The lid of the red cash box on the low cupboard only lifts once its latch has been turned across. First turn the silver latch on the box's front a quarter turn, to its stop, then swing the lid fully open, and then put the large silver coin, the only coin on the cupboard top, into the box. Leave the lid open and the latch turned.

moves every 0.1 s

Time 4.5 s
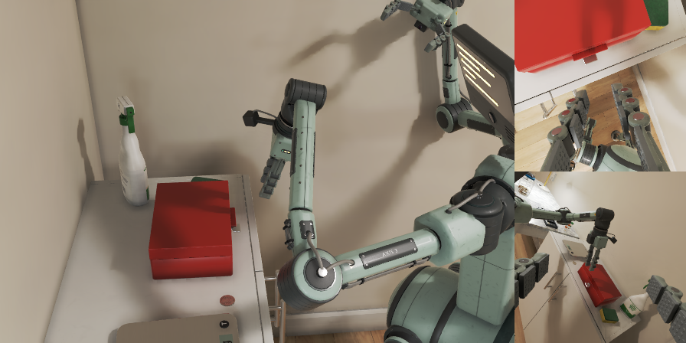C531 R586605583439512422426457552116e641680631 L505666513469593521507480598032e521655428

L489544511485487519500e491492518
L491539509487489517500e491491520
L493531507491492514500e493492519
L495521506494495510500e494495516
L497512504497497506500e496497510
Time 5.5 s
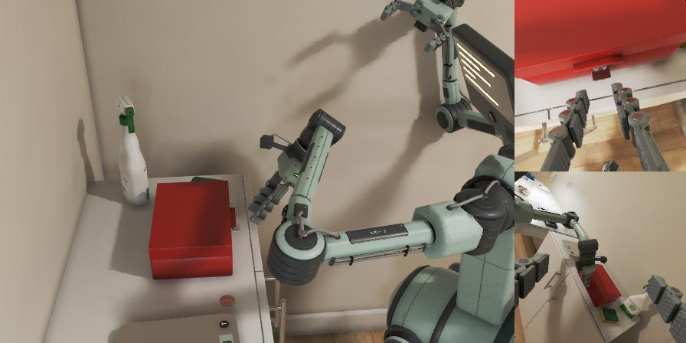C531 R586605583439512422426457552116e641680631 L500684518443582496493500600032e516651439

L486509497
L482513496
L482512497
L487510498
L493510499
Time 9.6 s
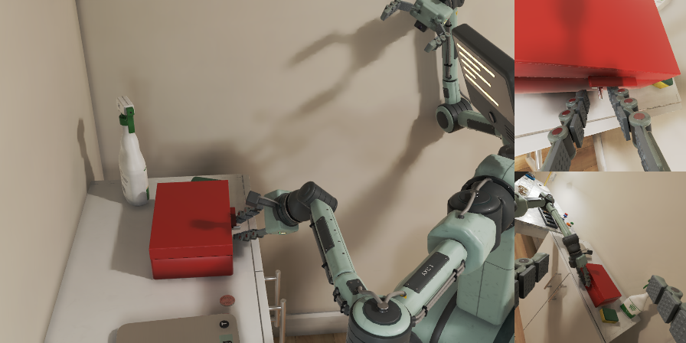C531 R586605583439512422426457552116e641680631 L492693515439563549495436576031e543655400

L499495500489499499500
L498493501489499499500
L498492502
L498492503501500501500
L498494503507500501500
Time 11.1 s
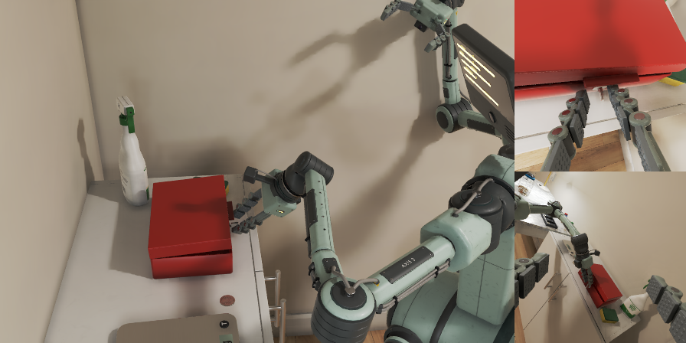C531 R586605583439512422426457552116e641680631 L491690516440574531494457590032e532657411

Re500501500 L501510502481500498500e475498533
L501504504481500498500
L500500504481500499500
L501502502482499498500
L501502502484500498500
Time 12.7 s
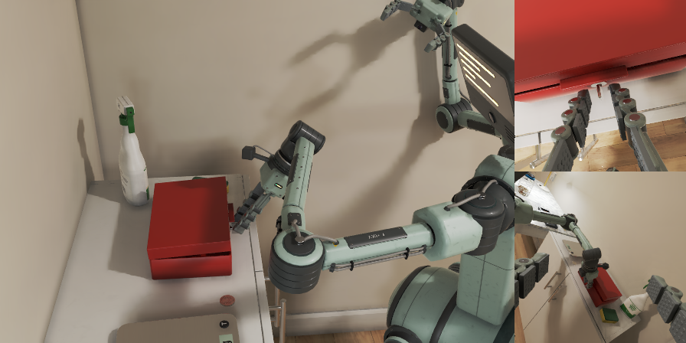C531 R586605583439512422426457552116e641680631 L491692519443582494492502600034e516654439

L500500500500500500540
L500500500500500500537
hold
hold
L500498500
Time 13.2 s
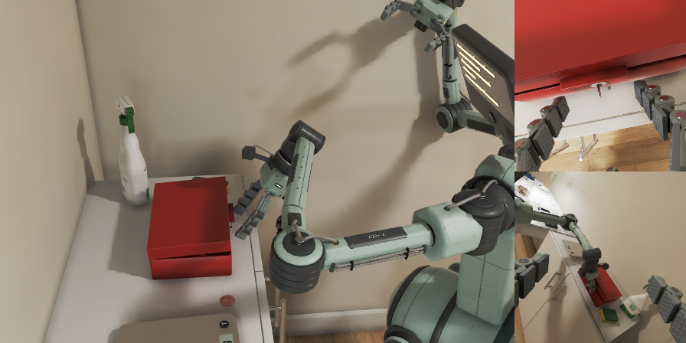C531 R586605583439512422426457552116e641680631 L491692519443582494492502600085e516654439

L498492500501500500500
L496485500
L494483499
L494486500501499500500
L496491500
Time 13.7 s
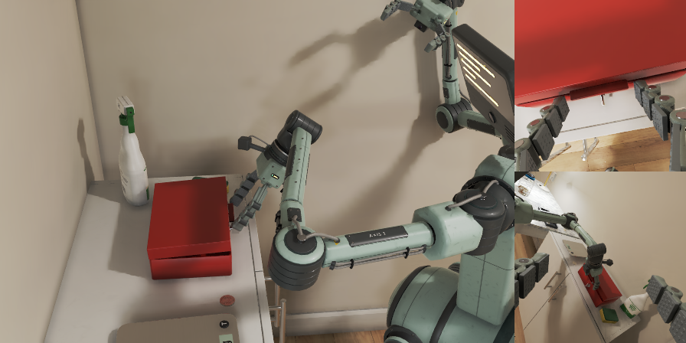C531 R586605583439512422426457552116e641680631 L489685518443582495492501600085e516653439

L497496500
hold
hold
L500500500500500501490
L500500500500500501490
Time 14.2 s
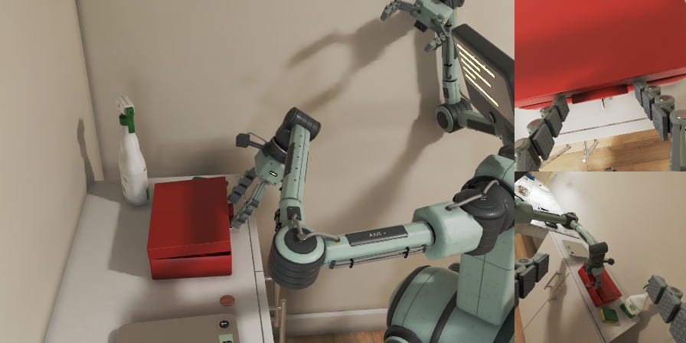C531 R586605583439512422426457552116e641680631 L488684518443582495492500600085e516652439

L500500500500500500490
hold
hold
L500500500500500500479
hold
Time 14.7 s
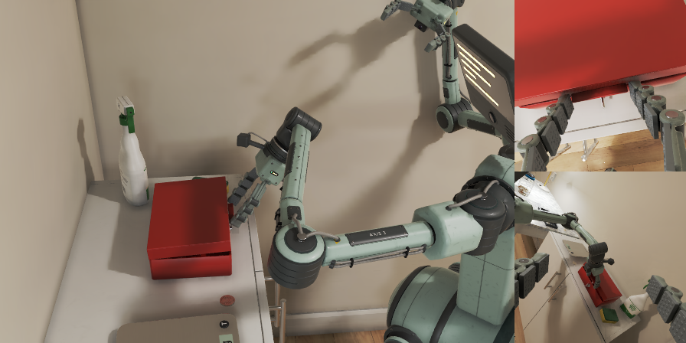C531 R586605583439512422426457552116e641680631 L489684518443582495492501600070e516652439

hold
hold
hold
L498499500
L497492500501500499500
L495483500
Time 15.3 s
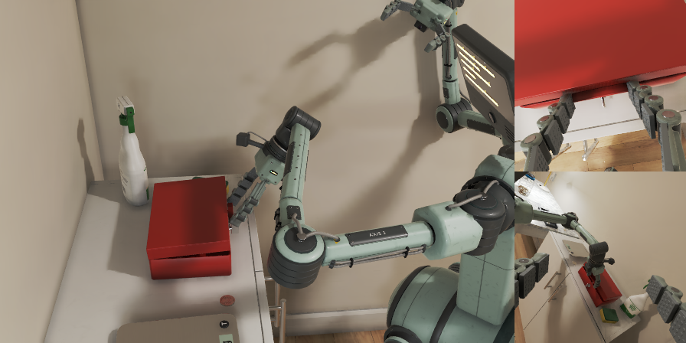C531 R586605583439512422426458552116e641680631 L488682518444583495492501600070e516652439

L493473499501500498500e500489503
L490466499500500498500e501480502
L484461499500500497500e502474503
L479459498500500497500e503473503
L472460498501500497500e503474506
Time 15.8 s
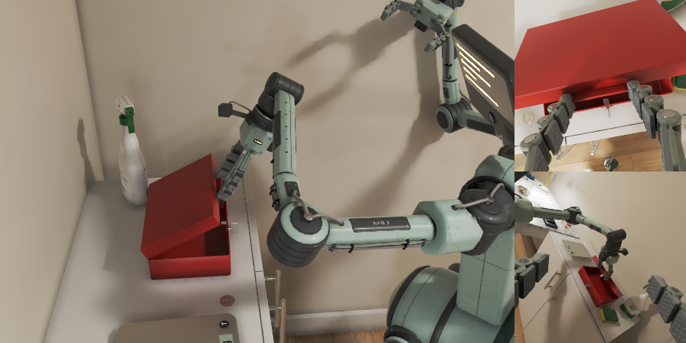C531 R586605583439512422426457552116e641680631 L481664518450586496492501600070e517641441

L467462497501500497500e503476508
L461466497501500497500
L458471496501499497500
L455478496500499498500
L454483496500499498500
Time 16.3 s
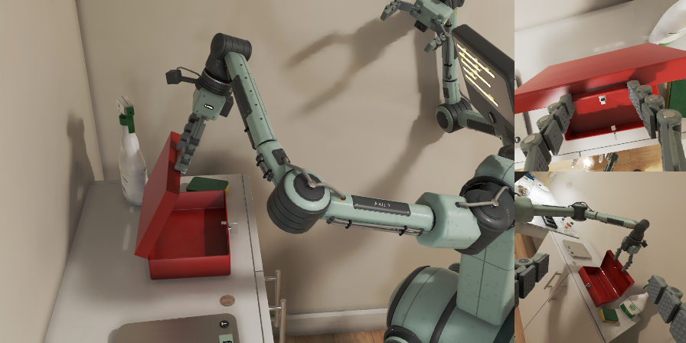C531 R586605583439512422426457552116e641680631 L462648516457590497493500600070e517631450

L455490496500499498500
L457495497500499498500
L462499497500499499500
L467502498500499500500
L473504498500499500500
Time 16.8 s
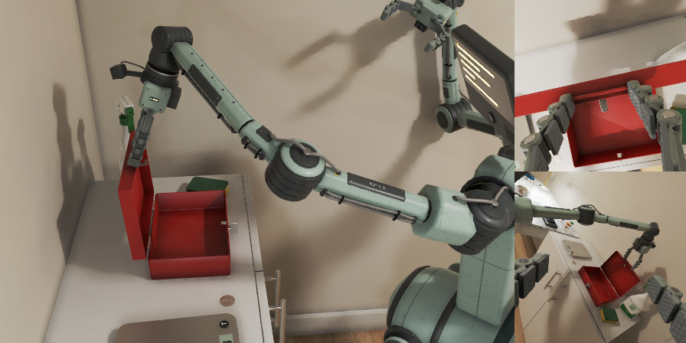C531 R586605583438512422426457552116e641680631 L439644514464593498492500600070e516626466

L479504499499499500500
L485503500
L490503500499500501518
L495502500500500501500
hold
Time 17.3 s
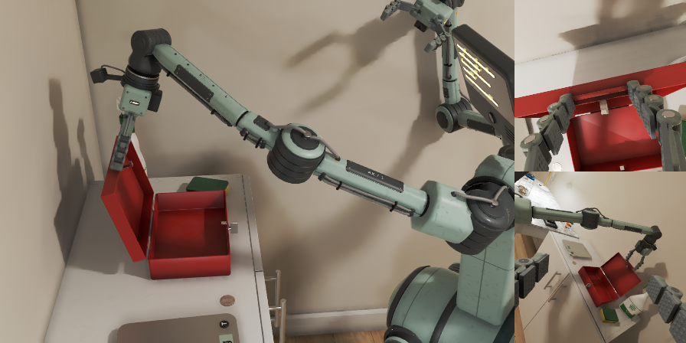C531 R586605583439512422426457552116e641680631 L430645513465594497492500600070e517625476

hold
hold
L499501500
hold
hold
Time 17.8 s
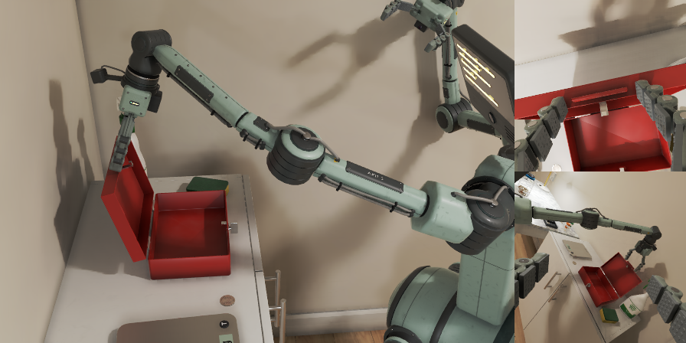C531 R586605583439512422426457552116e641680631 L430646514464593497492500600088e517625475

hold
hold
L509495500
L519491500500501500500
L529495495500501501500
L535505489500501501500
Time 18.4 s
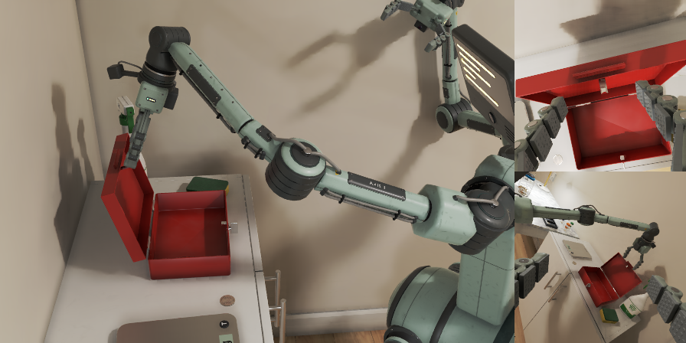C531 R586605583439512422426457552116e641680631 L440644512463593497493500600088e516627465

L537513483
L537519479500501499500
L535523476
L533526474500501498460e509518457
L531527474500501498460e512517459
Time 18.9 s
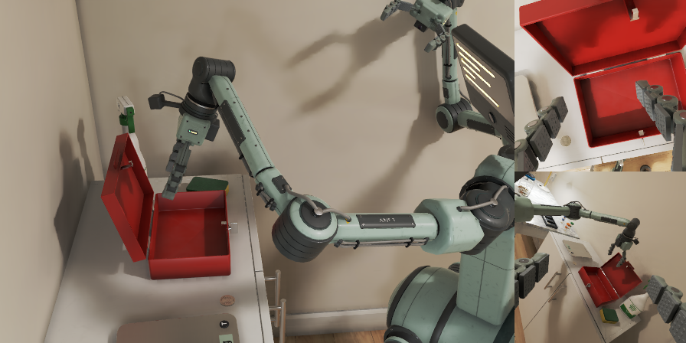C531 R586605583439512422426458552116e641680631 L459655500461592498495500600088e519637437

L530528473500501499460e515517460
L529529472
L527529471500500498460
L526530471500500498470
L525531471500501499500
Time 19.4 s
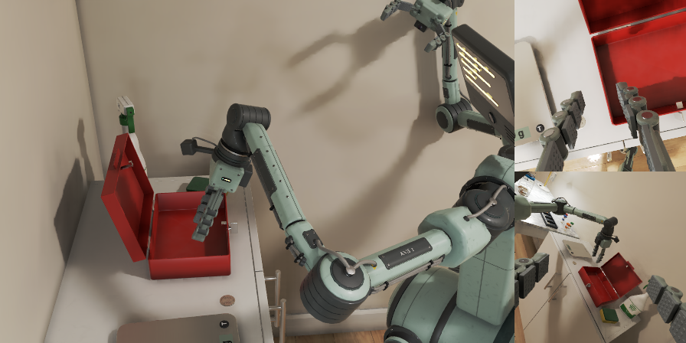C531 R586605583439512422426457552116e641680631 L474671484461592499496500600042e529648416

L524531472
L523532472
L520531475
L516527480499501499500
L511522486
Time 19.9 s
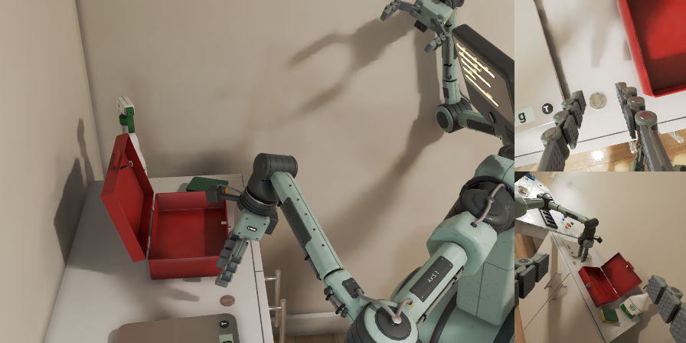C531 R586605583439512422426457552116e641680631 L485687470461592499497500600042e544657400

L506518491500500500500
L503511496
hold
L500500500
hold
hold
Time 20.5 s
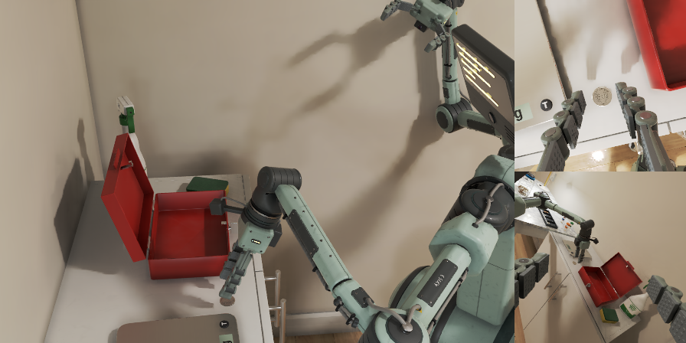C531 R586605583439512422426457552116e641680631 L486691469461592499497500600042e548658397

L498505500
L496511499500501500500
L496515498
L498516498
L500513499
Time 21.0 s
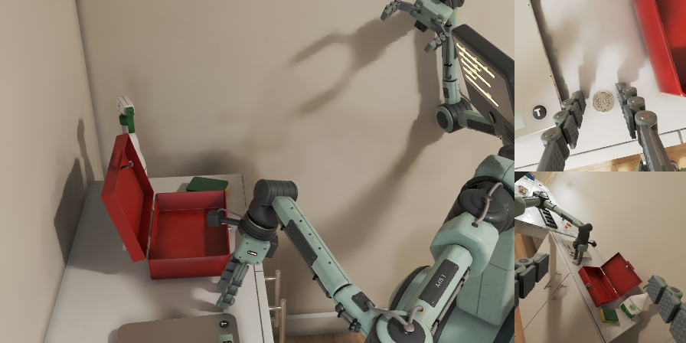C531 R586605583439512422426457552116e641680631 L485698468461592499498500600042e549659396

L500508500
L500504500
hold
hold
L500502500500500499494
hold
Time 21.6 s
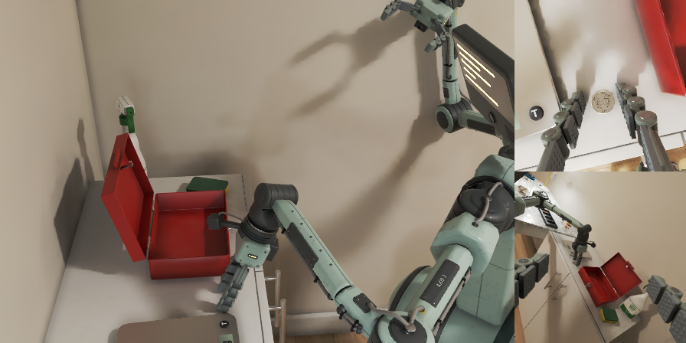C531 R586605583439512422426457552116e641680631 L485699468461592499498500600042e549659396

L500503500
hold
hold
hold
L500503500500500500490
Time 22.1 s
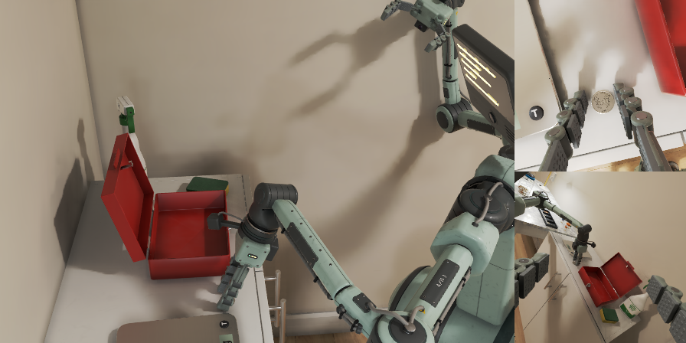C531 R586605583439512422426457552116e641680631 L485699468461592499498500600036e549659396

L500503500500500500490
L500503500500500499496
hold
hold
L500503500500500500496
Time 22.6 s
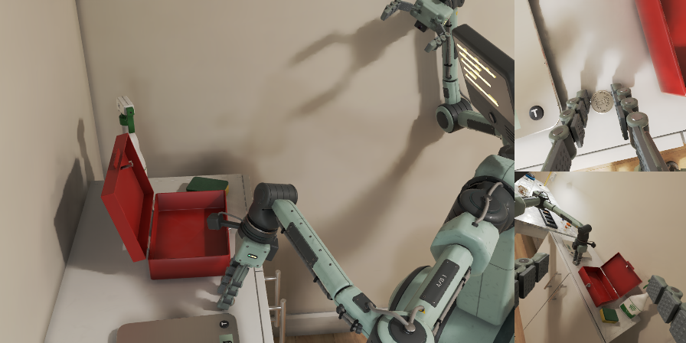C531 R586605583439512422426457552116e641680631 L485699468461592499498500600030e549659396

hold
hold
hold
hold
L499495501
L498485503
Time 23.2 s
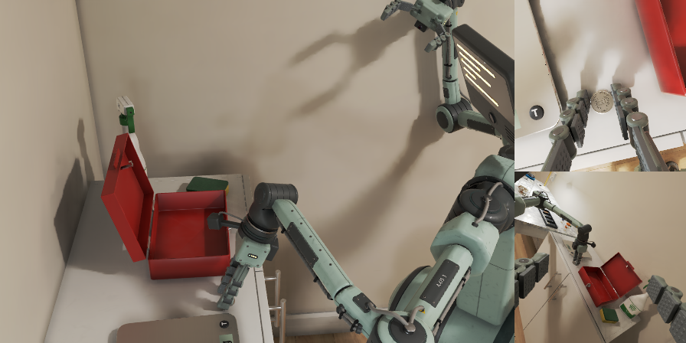C531 R586605583439512422426457552116e641681631 L485698468461592499498500600030e549659396

L495471509
L491463516
L486466525
L483474532
L480484538
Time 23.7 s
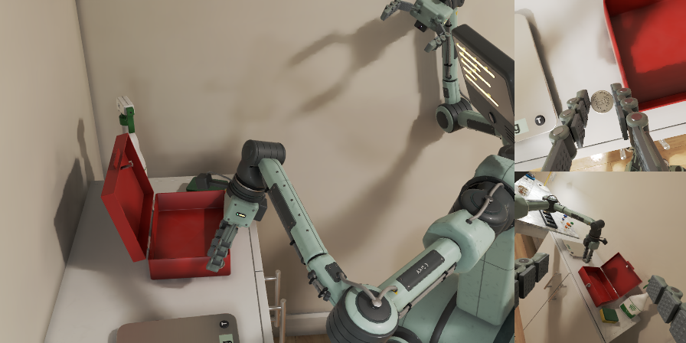C531 R586605583439512422426457552116e641680631 L479682479462592499498500600030e536654407

L478493540e472485534
L478503540e477486531
L479511539e480490530
L481522534
L484531529
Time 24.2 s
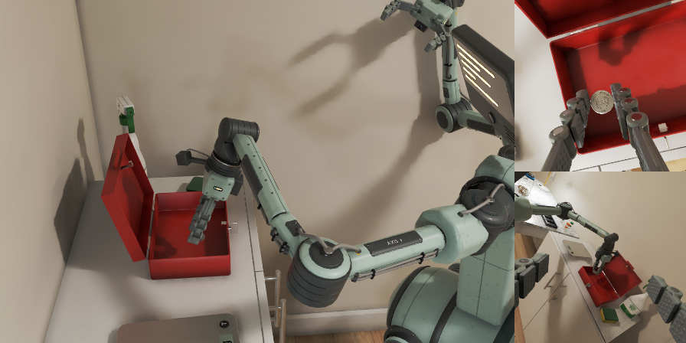C531 R586605583439512422426457552116e641680631 L467685501462592498497501600030e523648425

L489532519
L495528510
L498520503
L500512500
L500506499
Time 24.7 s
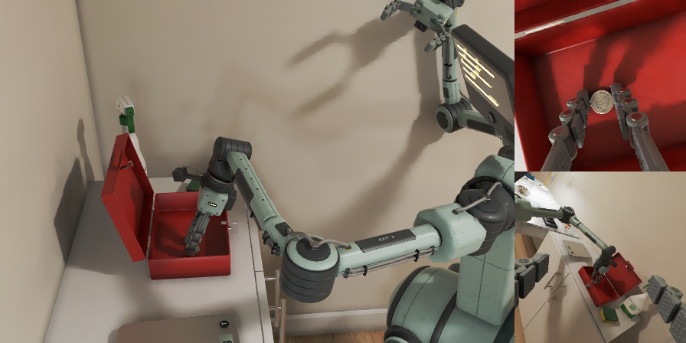C531 R586605583439512422426457552116e641680631 L464698507461592499498500600030e520650429

hold
hold
L500500500500500500513
hold
hold
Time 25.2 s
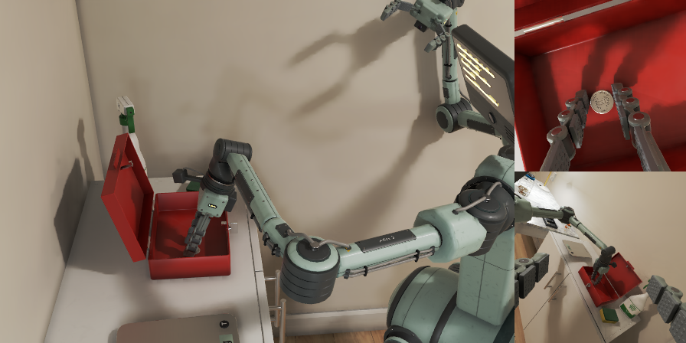C531 R586605583439512422426457552116e641680631 L464698506461592499498500600037e520650429

hold
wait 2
L500499500
L500491500
L501481500
L506470500
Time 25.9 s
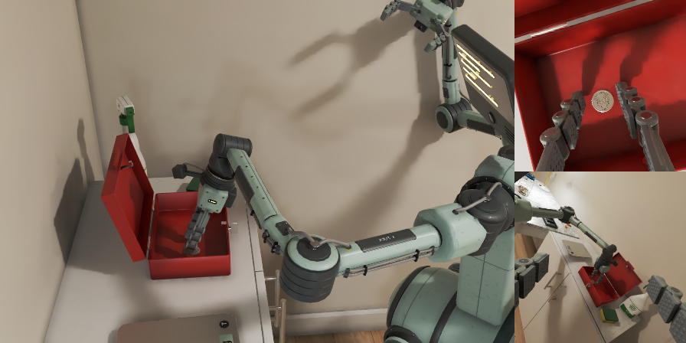C531 R586605583439512422426457552116e641680631 L464694506461592499498500600043e520650429

L510463500
L515461501
L519463501e501486502
L523465501
L525468501
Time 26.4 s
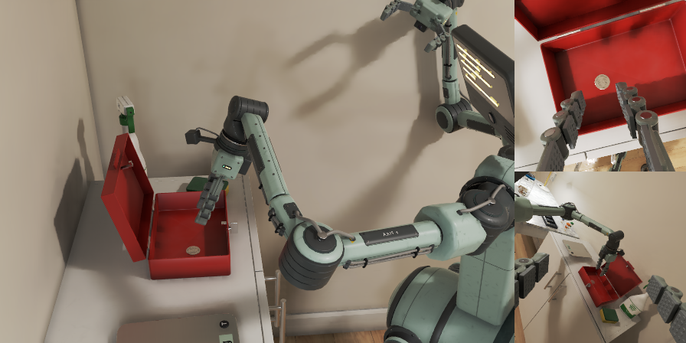C531 R586605583439512422426457552116e641681631 L474673507461592500498500600043e521644429

L523475501
L518481501
L510490501
hold
L500501500
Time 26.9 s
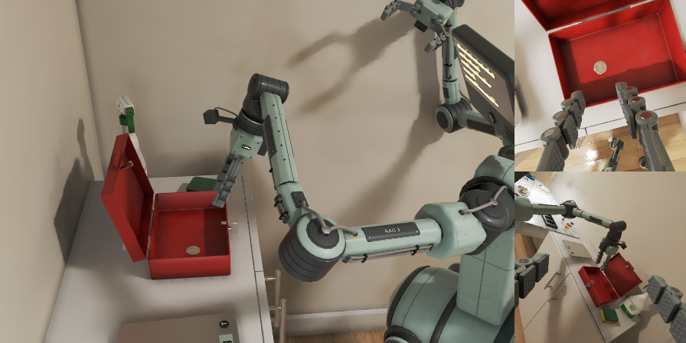C531 R586605583439512422426457552116e641680631 L481664507461592499498500600043e521641430

hold
hold
hold
hold
hold
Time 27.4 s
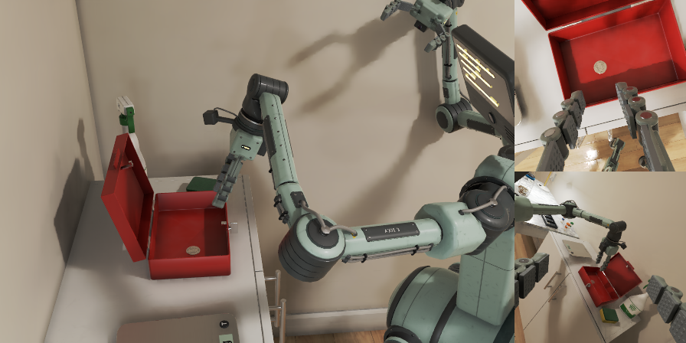C531 R586605583439512422426457552116e641680631 L481665507461592499498500600043e521641430

hold
hold
hold
hold
hold
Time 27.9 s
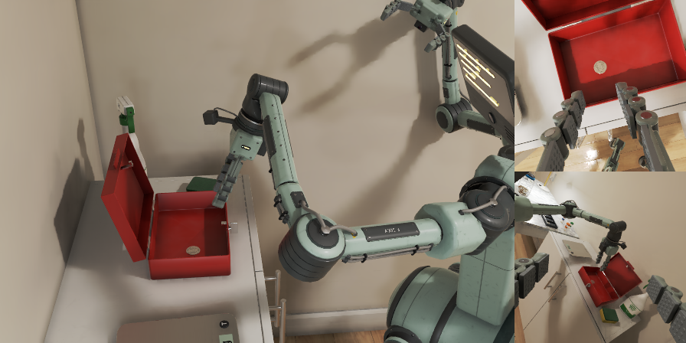C531 R586605583439512422426457552116e641680631 L481665507461592499498500600043e521641430

done
